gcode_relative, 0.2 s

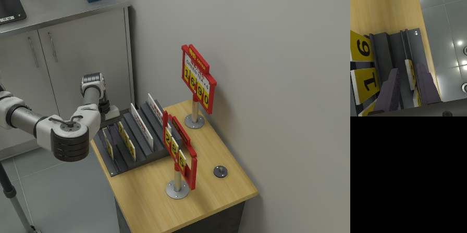R 583 -4 82, 12 -41 -91, -96 -28 0, 25. Camera 623 -1024 1288, 13 67 -73, 99 -17 1

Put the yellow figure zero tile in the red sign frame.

G91 G1 X-0.7 Y0.4 Z-10.0
